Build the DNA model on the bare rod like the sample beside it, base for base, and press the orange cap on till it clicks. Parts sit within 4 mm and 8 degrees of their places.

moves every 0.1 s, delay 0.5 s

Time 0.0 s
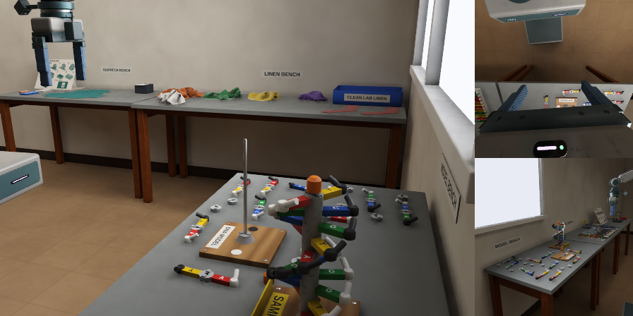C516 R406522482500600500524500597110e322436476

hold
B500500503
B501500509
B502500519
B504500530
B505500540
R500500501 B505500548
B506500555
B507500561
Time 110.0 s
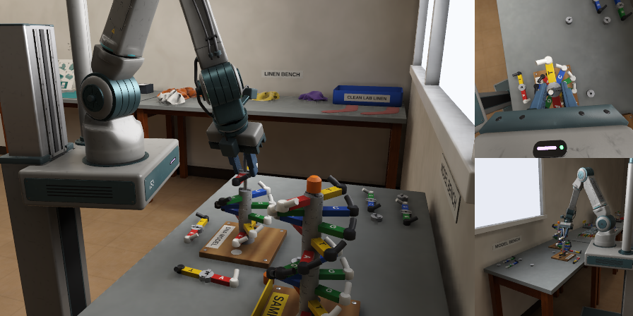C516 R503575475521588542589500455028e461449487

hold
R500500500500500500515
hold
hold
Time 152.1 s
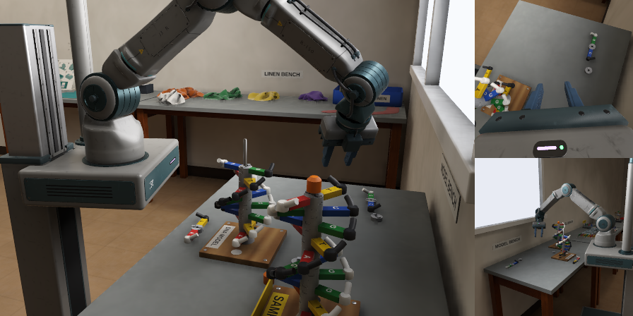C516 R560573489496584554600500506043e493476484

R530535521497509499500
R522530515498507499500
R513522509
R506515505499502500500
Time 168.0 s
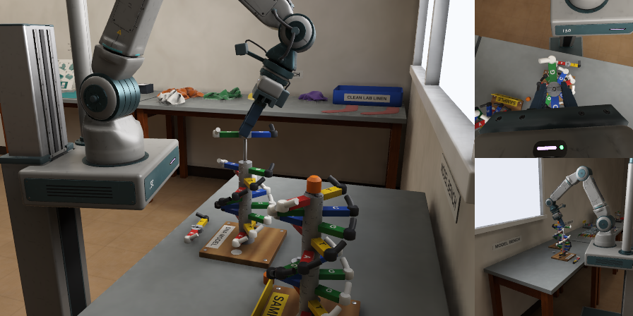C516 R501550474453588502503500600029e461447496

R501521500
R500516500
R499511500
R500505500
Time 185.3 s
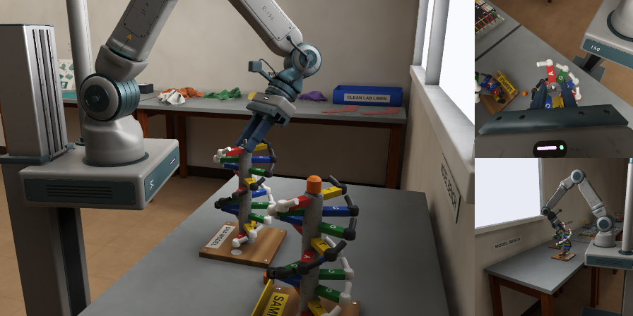C516 R501557473443576470454500589028e471452497

hold
R505489502501500500500
R511477503501499499500
R516469498502495496500
R517468488504491493500
R514472470507486490500
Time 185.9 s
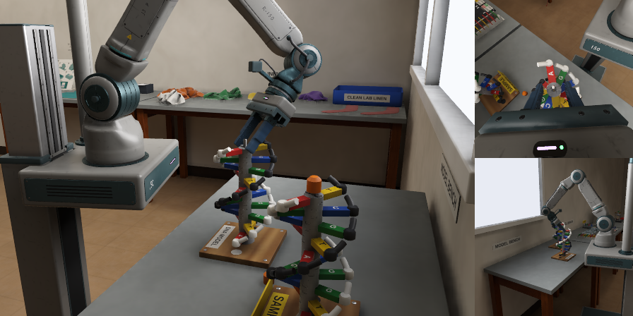C516 R501557473443576470454500589043e471452497

R510481454510482487500
R505495445512480486500
R502510443512479487500
R500527447513480488500
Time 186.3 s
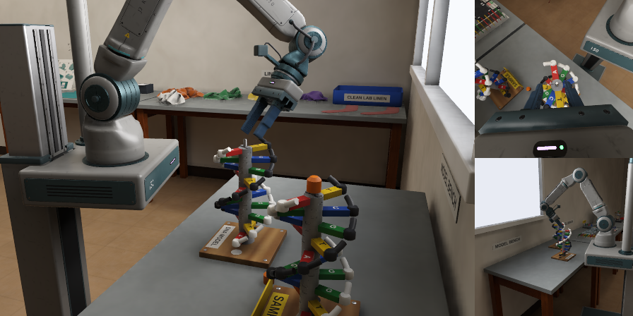C516 R507546472449580469448500585043e465448498

R498540455513481489500
R496552467513482490500
R496560478513484492500
R497566490511487494500
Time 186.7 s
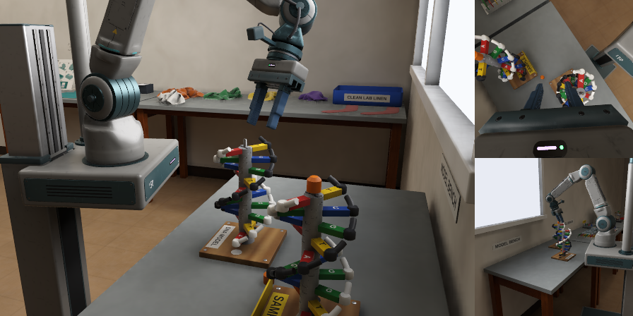C516 R510543451474593473426499568043e454444493

R500567498509490496500
R504563503507494497500
R509558503505498497500
R511548501504500498500
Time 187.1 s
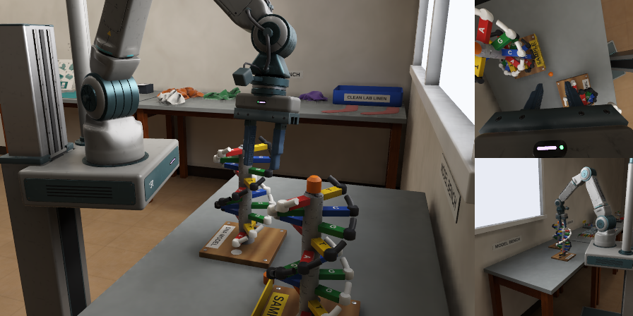C516 R509563435493599488411500546043e455449479

R510537500502501499500
R506525500501501499500
R503516500
R501507500
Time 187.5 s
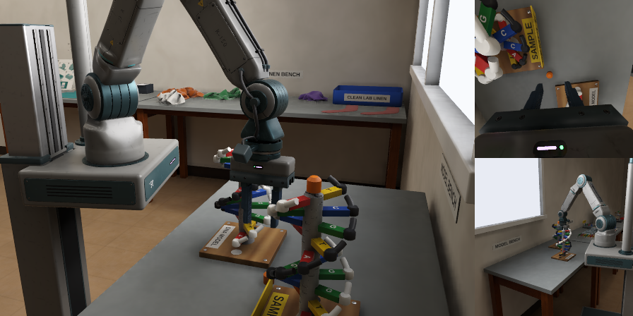C516 R511590435499600498407500538043e464461463

R500502500
hold
R500500500500501500500
R500500500
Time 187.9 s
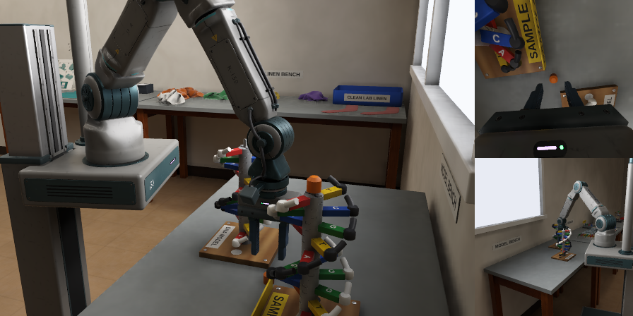C516 R513602435500600501408500539043e470470458

hold
hold
R500513501
R501527502
R501530501
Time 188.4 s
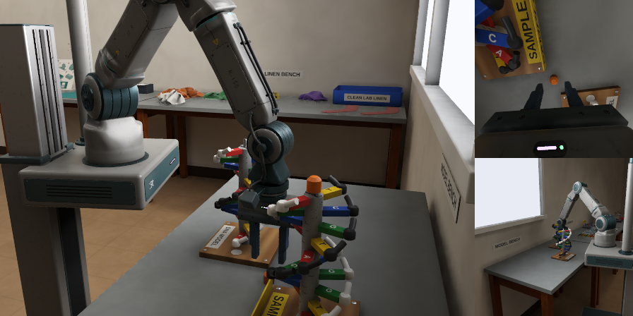C516 R513603435500600501408500539043e470470458

R500523500
R499513500
hold
hold
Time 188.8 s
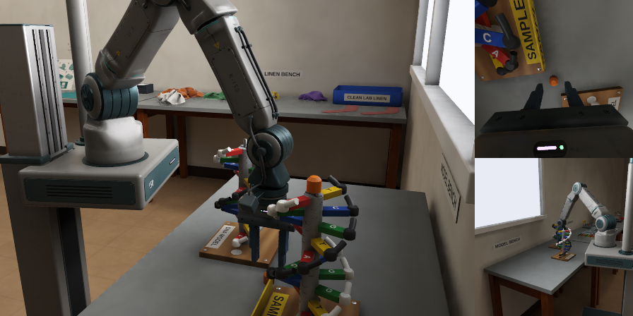C516 R514608436500600501408500539043e473474456

R500499500500500500460
R500499500500500500460
R500500500500500500461
hold
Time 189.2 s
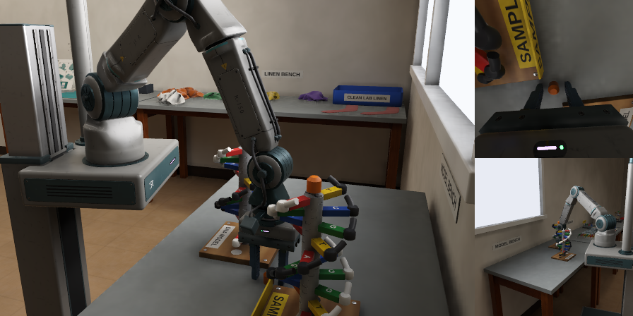C516 R514615436500600501408500539043e476478454

hold
hold
hold
hold
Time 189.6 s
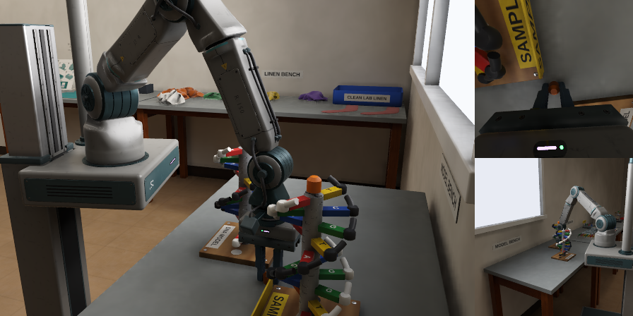C516 R514615436500600501408500539021e475478454

R500500500500500500522
hold
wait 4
R500488500
R499476501500499500500
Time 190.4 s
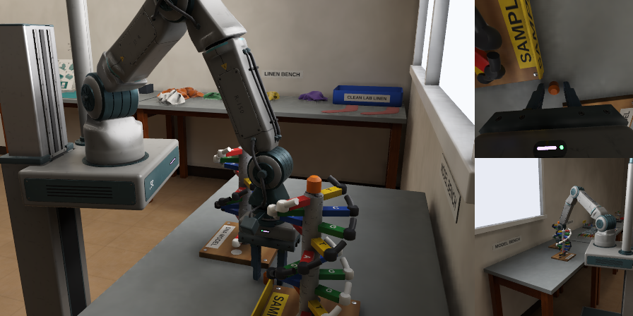C516 R514615436500600501408500539043e475478454

R495467502500497499500
R491465503500497499500
R493470502500498500500
R499479501
R506496498501502501500
R509510497500503500500
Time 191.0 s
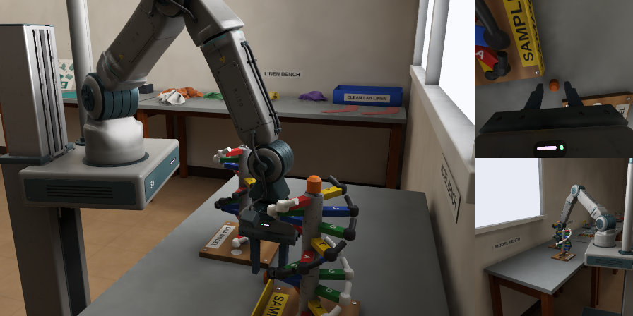C516 R513608436500600501408500538043e471472456

R507515498500502500500
R503512499500501500500
R500507500
hold
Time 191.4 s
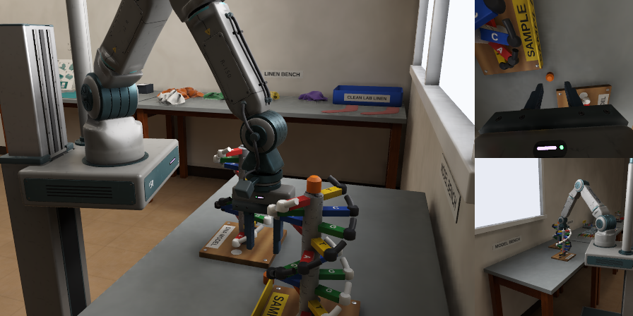C516 R512597436501600500407501536043e466466459

R500500500
hold
hold
hold
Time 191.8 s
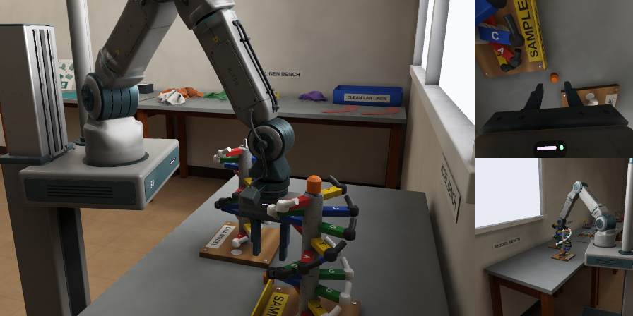C516 R514602436500600501408500539043e470470457

R500514501
R500527502
R501530502
R501523501
R499513500
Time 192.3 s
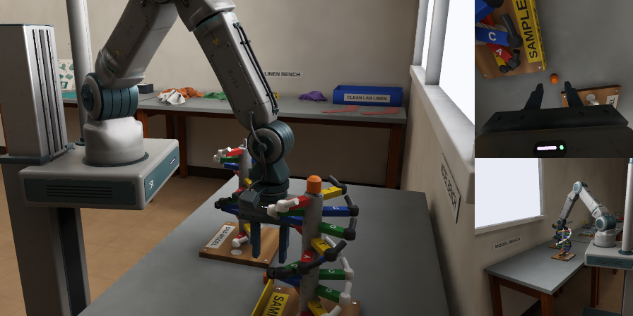C516 R514603436500600501408500539043e470470457

hold
R500500500
R500500500500500500460
R500500500500500500460
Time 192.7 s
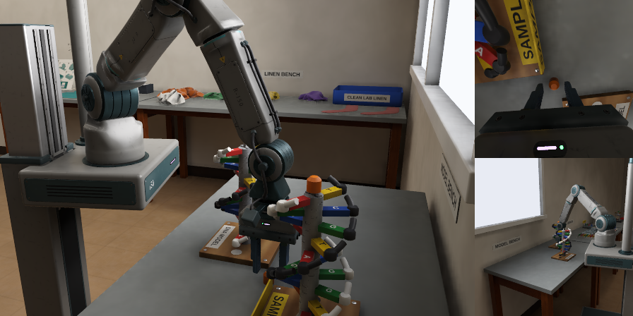C516 R514613436500600501408500539043e475477454

R500500500500500500460
R500499500500500500479
hold
R500500500
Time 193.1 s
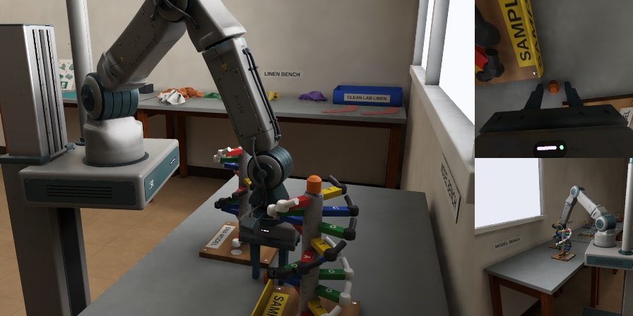C516 R514615436500600501408500539043e475478454

hold
hold
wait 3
R500488500
R499475500
